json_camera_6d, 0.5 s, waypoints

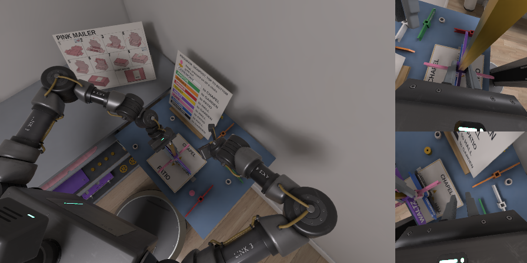R 42 67 847, -22 0 98, 88 -44 20, 22. L -105 105 848, 48 74 47, -72 64 -28, 22. Base. Camera 961, 2 -38 -92
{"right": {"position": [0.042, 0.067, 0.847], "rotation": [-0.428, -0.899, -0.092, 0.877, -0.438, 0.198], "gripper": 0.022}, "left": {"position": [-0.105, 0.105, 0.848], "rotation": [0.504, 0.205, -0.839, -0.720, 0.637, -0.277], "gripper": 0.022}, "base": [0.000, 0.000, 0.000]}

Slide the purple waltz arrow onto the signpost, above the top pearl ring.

{"right": {"position": [0.042, 0.067, 0.847], "rotation": [-0.426, -0.900, -0.092, 0.878, -0.436, 0.197], "gripper": 0.022}, "left": {"position": [-0.105, 0.107, 0.849], "rotation": [0.504, 0.205, -0.839, -0.722, 0.634, -0.279], "gripper": 0.039}, "base": [0.000, 0.000, 0.001]}
